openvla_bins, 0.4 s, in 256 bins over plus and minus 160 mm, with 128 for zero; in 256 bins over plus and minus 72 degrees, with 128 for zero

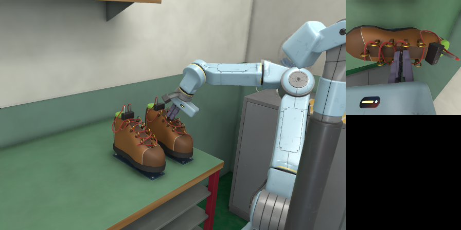R -8 -2 1119, -49 74 46, -74 -63 23, 5. Base. Camera 563, 5 -93 -36

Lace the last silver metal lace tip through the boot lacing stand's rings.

127 112 118 118 124 128 0 128 128 128
